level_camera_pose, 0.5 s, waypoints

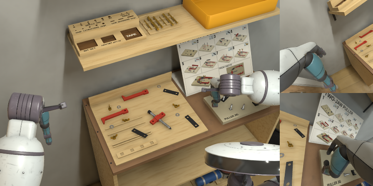R 328 1115 1022, -1 100 2, 9 -2 100, 13, tips 24 35 134, 26 82 136, 9 54 92. L -358 878 694, 0 100 0, 40 0 -92, 119, tips 22 14 152, 30 -130 154, 6 -130 154. Base. Camera 1195, -1 72 69, 100 2 0
R582779505499600502509498600013t500500500i500500500m500500500 L411719424500600500540500408119t500500500i500500500m500500500 B500500500

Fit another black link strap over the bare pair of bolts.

R567779493503600503561496579012m500500499 L411720424500600500540500408119
